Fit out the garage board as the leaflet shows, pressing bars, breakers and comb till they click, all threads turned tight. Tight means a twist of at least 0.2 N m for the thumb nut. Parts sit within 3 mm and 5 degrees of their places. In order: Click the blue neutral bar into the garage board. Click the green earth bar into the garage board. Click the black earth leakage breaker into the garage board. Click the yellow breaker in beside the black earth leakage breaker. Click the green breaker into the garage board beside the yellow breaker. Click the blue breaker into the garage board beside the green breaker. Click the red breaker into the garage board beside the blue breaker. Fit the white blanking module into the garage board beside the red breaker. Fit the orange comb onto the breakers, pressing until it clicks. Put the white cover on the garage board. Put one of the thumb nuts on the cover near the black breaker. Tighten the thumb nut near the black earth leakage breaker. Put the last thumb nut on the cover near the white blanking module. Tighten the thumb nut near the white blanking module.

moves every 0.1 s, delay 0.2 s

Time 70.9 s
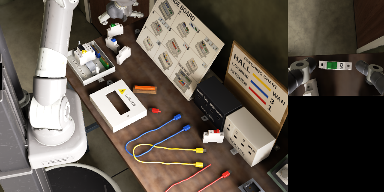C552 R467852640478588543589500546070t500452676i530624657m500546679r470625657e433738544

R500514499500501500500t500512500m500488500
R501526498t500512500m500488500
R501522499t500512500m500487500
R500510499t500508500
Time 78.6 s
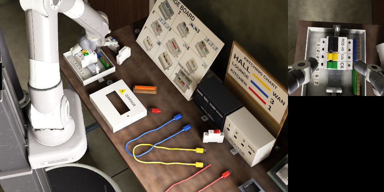C552 R440852592475588540584499554066t500454676i530621660m500544678r470624657e425714511

R517494516498472498500i500505496e508514529
R519499518498467497500
R518501518498465497500i500503497
R519500518498465497500
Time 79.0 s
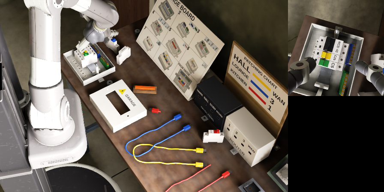C552 R443848595468589532570499572070t500452676i530622660m500546678r470624657e427717517

R519500518499465497500
R517500518499465497500
R517500518500466496500e511525527
R517500518501466496500e509525524
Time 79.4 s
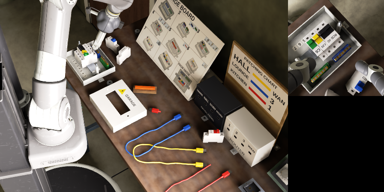C552 R452848604461592507515499599070t500452676i530625656m500546678r470624657e435728532

R517500517501465496500e510525522
R517500517501466496500e509524520
R514504515501471497500e507521517
R510508512501477498500e505518514
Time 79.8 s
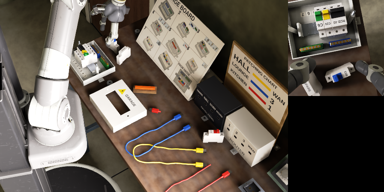C552 R460848611468594487461499592070t500452676i530625656m500546678r470624657e440739543

R507510507501486499500e502512509
R504509503501494499500
R501505501501498499500
hold
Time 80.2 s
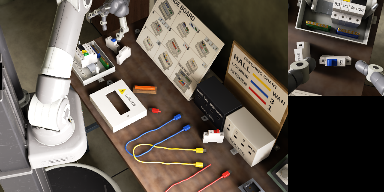C552 R465851617477595478432500573070t500452676i530625656m500546678r470624657e442747549

hold
hold
R500514499500501501500t500508500m500491500
R499526500500502501500t500512500m500488500
